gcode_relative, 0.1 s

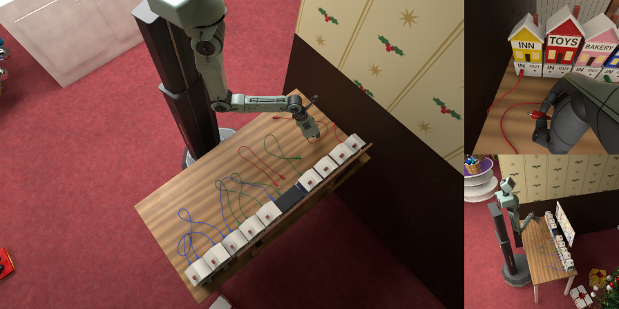R 505 261 73, 2 51 -86, 83 -49 -27, 1, tips 21 41 129, 24 68 131, 8 54 75, -13 51 67. Base. Camera 637 -549 1485, -26 28 -92, 80 60 -4

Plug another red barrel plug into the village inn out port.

G91 G1 X7.0 Y0.1 Z-0.5 A0.0 B0.6 C-6.7 S0.1
